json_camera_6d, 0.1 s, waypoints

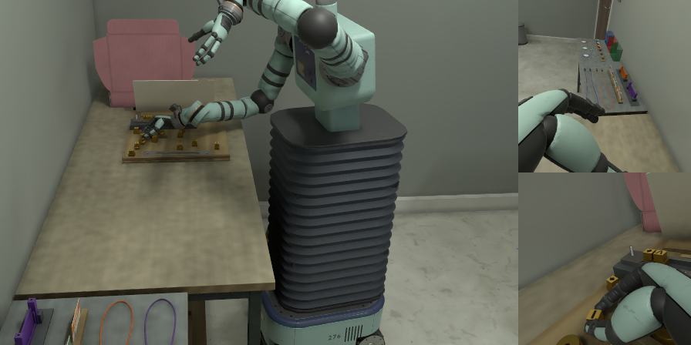R -399 -135 2046, -75 65 -16, -51 -40 76, 4, tips 13 27 105, 13 51 106, 6 36 62. L -161 -307 1461, -79 56 25, -23 -65 72, 81, tips 13 10 103, 18 -89 104, 3 -89 105. Base. Camera 860, 2 -89 -46
{"right": {"position": [-0.399, -0.135, 2.046], "rotation": [-0.423, -0.649, -0.632, -0.515, -0.402, 0.757], "gripper": 0.004, "thumb": [0.013, 0.027, 0.105], "index": [0.013, 0.051, 0.106], "middle": [0.006, 0.036, 0.062]}, "left": {"position": [-0.161, -0.307, 1.461], "rotation": [-0.562, -0.517, -0.646, -0.232, -0.651, 0.723], "gripper": 0.081, "thumb": [0.013, 0.010, 0.103], "index": [0.018, -0.089, 0.104], "middle": [0.003, -0.089, 0.105]}, "base": [0.000, 0.000, 0.000]}

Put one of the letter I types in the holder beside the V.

{"right": {"position": [-0.399, -0.140, 2.044], "rotation": [-0.426, -0.652, -0.628, -0.509, -0.402, 0.762], "gripper": 0.000, "thumb": [0.014, 0.035, 0.102], "index": [0.015, 0.043, 0.103], "middle": [0.006, 0.036, 0.059]}, "left": {"position": [-0.161, -0.307, 1.461], "rotation": [-0.562, -0.517, -0.646, -0.231, -0.651, 0.723], "gripper": 0.081, "thumb": [0.013, 0.010, 0.103], "index": [0.018, -0.089, 0.104], "middle": [0.003, -0.089, 0.105]}, "base": [0.000, 0.000, 0.000]}
